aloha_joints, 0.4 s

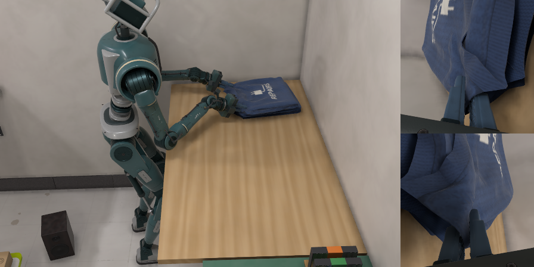R joints 12 2 -37 93 -26 -45 135, 556 -15 860, 89 17 -43, 44 -3 90, 8. L joints 4 25 -22 104 -3 -38 123, 548 206 860, 89 -11 -44, -44 2 -90, 7. Torso joints 435. Base. Camera -19 -1765 2079, 16 79 -60, 97 -22 -3
[0.072, 0.432, -0.381, 1.822, -0.050, -0.672, 2.141, 0.07, 0.217, 0.037, -0.638, 1.616, -0.450, -0.787, 2.352, 0.07, 0.435, 0.000, 0.000, 0.000]

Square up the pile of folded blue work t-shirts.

[0.074, 0.433, -0.381, 1.826, -0.048, -0.677, 2.139, 0.26, 0.217, 0.038, -0.636, 1.622, -0.438, -0.791, 2.349, 0.26, 0.435, 0.000, 0.000, 0.000]
